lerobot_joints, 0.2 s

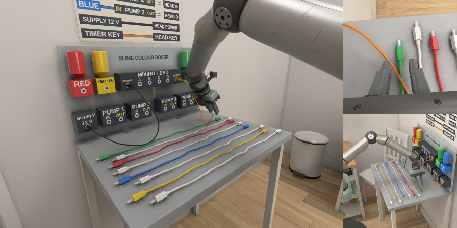R joints -15 56 -41 77 -4 47 83, 657 -227 56, 0 -59 -81, -100 -1 0, 26. Torso joints 432. Camera 127 422 287, 76 -58 -28, -61 -79 -4
{"j1.pos": -14.6, "j2.pos": 56.4, "j3.pos": -40.6, "j4.pos": 77.4, "j5.pos": -3.6, "j6.pos": 47.5, "j7.pos": 83.0, "grip.pos": 24, "t1.pos": 432.5}

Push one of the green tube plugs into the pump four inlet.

{"j1.pos": -14.5, "j2.pos": 56.8, "j3.pos": -40.6, "j4.pos": 77.1, "j5.pos": -3.4, "j6.pos": 47.6, "j7.pos": 83.4, "grip.pos": 24, "t1.pos": 432.5}
